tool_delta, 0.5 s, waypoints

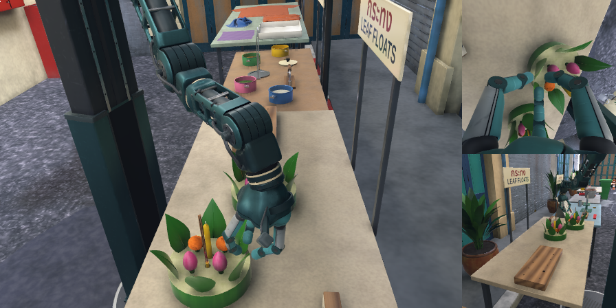R -9 492 502, -30 95 9, -78 -30 55, 23, tips 0 -20 152, 17 10 152, -17 10 152. Base. Camera 629, -4 50 87, 100 8 0

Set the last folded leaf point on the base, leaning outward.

R490524417500500500501t500500500i500500500m500500500 B500500500
